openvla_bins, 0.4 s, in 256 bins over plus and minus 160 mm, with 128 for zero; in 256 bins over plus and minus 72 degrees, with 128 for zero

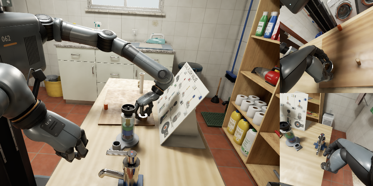R -180 141 459, -17 67 72, 95 32 -7, 22, tips 17 28 124, 25 66 125, 6 66 125, -13 40 67. L 17 111 913, -4 91 41, 92 -12 37, 43, tips 17 -17 123, 26 -77 125, 6 -77 124, -13 -40 66. Base. Camera 520, 5 -91 -42

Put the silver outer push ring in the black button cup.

128 128 128 128 128 128 58 128 128 128 128 128 128 128 128 128 128 128 128 128 121 124 128 129 129 68 129 118 126 127 132 127 128 132 127 128 128 126 128 128 128
